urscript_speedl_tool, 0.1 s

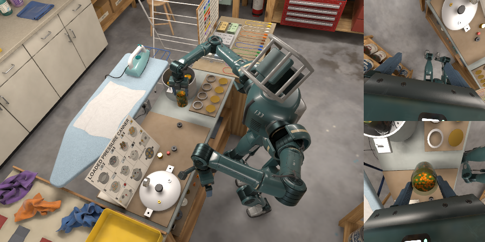R -132 1173 1097, 0 100 -1, 98 0 -21, 63. L -15 987 444, 1 100 0, -23 0 97, 110. Base. Camera 1409, -9 79 60, 99 11 0

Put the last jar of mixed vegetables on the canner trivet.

speedl(in_tool([0.219, -0.039, -0.056, 0.00, 0.10, -0.39]), a=5) # right
rq_move(130) # right
speedl(in_tool([0.000, 0.000, 0.000, 0.00, 0.00, 0.00]), a=5) # left
rq_move(0) # left
set_base([0.000, 0.000, 0.00])
